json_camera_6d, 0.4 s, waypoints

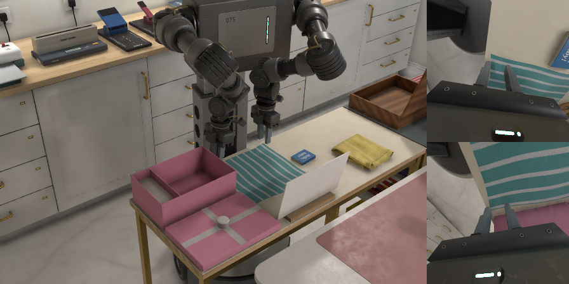R 10 57 1803, -9 87 48, 59 43 -68, 30. L 189 -15 1915, 1 84 54, 59 43 -68, 30. Base. Camera 1053, -1 -84 -54
{"right": {"position": [0.010, 0.057, 1.803], "rotation": [0.806, -0.216, 0.552, 0.585, 0.435, -0.684], "gripper": 0.030}, "left": {"position": [0.189, -0.015, 1.915], "rotation": [0.808, -0.325, 0.491, 0.589, 0.430, -0.684], "gripper": 0.030}, "base": [0.000, 0.000, 0.000]}

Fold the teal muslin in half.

{"right": {"position": [0.011, 0.082, 1.813], "rotation": [0.801, -0.221, 0.556, 0.592, 0.425, -0.684], "gripper": 0.030}, "left": {"position": [0.189, 0.008, 1.926], "rotation": [0.808, -0.322, 0.494, 0.589, 0.429, -0.685], "gripper": 0.030}, "base": [0.000, 0.000, 0.000]}
